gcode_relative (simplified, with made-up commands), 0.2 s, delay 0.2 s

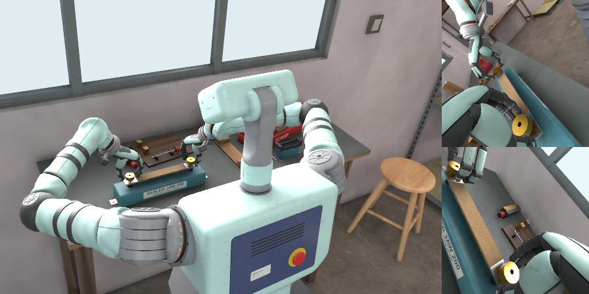R 520 -106 940, 0 0 -100, 94 34 0, 37, tips 13 13 105, 18 63 105, 3 64 105. L 521 105 941, 0 0 -100, 0 100 0, 37, tips 14 -15 104, 18 -64 106, 3 -64 106. Base. Camera -500 469 1787, 69 -46 -56, -51 -86 9

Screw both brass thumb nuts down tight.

T1 G91 G1 X-0.6 Y-0.2 Z-0.6 A0.2 B0.0 C19.2 S40.1
T1 M100 (index) 0.1 1.1 0.1
T2 G91 G1 X0.0 Y0.2 Z-0.2 A0.3 B0.0 C19.4 S39.7
